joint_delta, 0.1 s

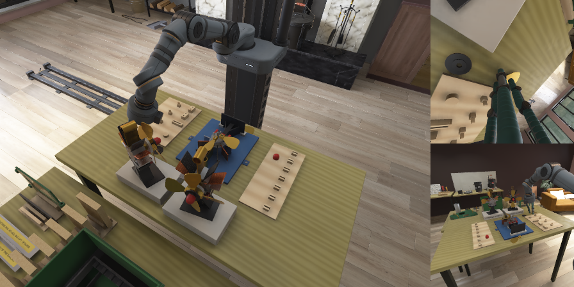R joints 1 -1 59 62 -41 64 -83, 732 -97 22, 11 -33 -94, 97 -17 18, 29. Torso joints 715. Base. Camera 1177 529 745, -59 -35 -73, -52 85 1

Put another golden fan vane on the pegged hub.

R501501512483501508493500 B500500500
